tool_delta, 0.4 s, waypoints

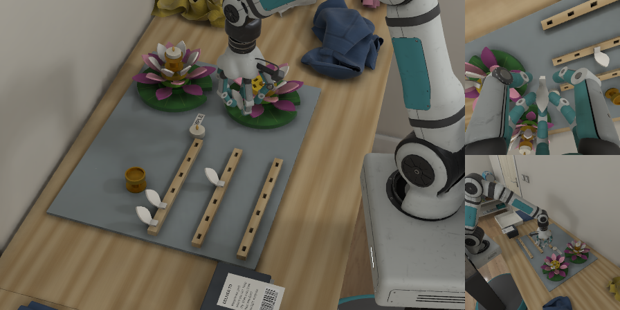R 46 1098 1283, 0 100 2, -100 0 2, 41, tips 0 -41 147, 39 -13 146, 11 14 146, -15 22 147, -17 -6 147. Base. Camera 1246, 2 71 71, 100 -3 0

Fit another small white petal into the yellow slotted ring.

R387458491500497579485t500500500i500500500m489490492r500500500l512507493 B500500500
